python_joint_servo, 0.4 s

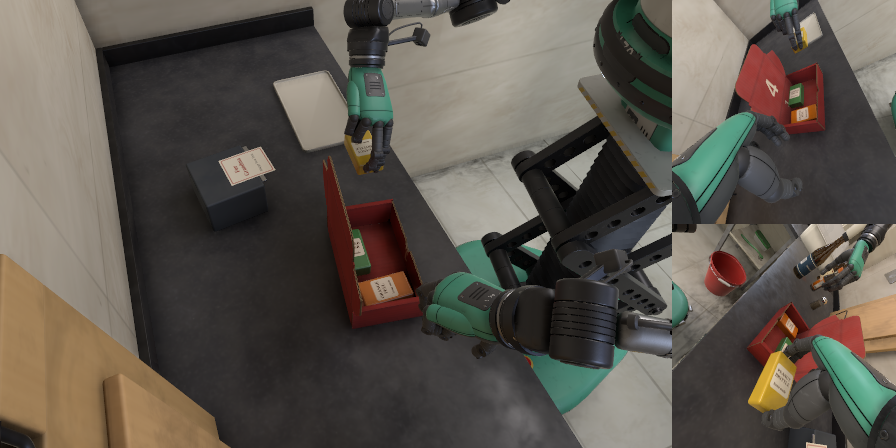R joints 44 33 -38 103 73 -79 -60, 487 -69 123, 26 3 -97, -15 99 -1, 79, tips 15 1 125, 23 95 126, 6 95 125, -10 43 56, -22 42 51. L joints 32 86 -32 111 108 -55 -43, 438 311 157, 0 0 -100, -53 85 0, 55, tips 15 -12 125, 24 -82 125, 7 -82 125, -10 -40 66, -21 -39 59. Torso joints 248. Base. Camera 632 571 743, -9 -61 -79, -99 15 0
right.servo_j([0.769, 0.582, -0.656, 1.794, 1.278, -1.378, -1.048])
right.gripper.move(0.079)
right.move_thumb(0.015, 0.001, 0.125)
right.move_index(0.023, 0.095, 0.126)
right.move_middle(0.006, 0.095, 0.125)
right.move_ring(-0.010, 0.043, 0.056)
right.move_little(-0.022, 0.042, 0.051)
left.servo_j([0.556, 1.501, -0.559, 1.944, 1.892, -0.963, -0.752])
left.gripper.move(0.055)
left.move_thumb(0.015, -0.012, 0.125)
left.move_index(0.024, -0.082, 0.125)
left.move_middle(0.007, -0.082, 0.125)
left.move_ring(-0.010, -0.040, 0.066)
left.move_little(-0.021, -0.039, 0.059)
torso.move(0.248)
base.move(0.000, 0.000, 0.000)

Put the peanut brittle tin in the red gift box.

right.servo_j([0.834, 0.354, -0.818, 1.761, 1.036, -1.322, -0.784])
right.gripper.move(0.064)
right.move_thumb(0.016, 0.019, 0.125)
right.move_index(0.023, 0.086, 0.126)
right.move_middle(0.006, 0.085, 0.124)
right.move_little(-0.021, 0.042, 0.051)
left.servo_j([0.555, 1.502, -0.559, 1.944, 1.894, -0.961, -0.753])
left.move_thumb(0.015, -0.013, 0.125)
left.move_little(-0.022, -0.040, 0.059)
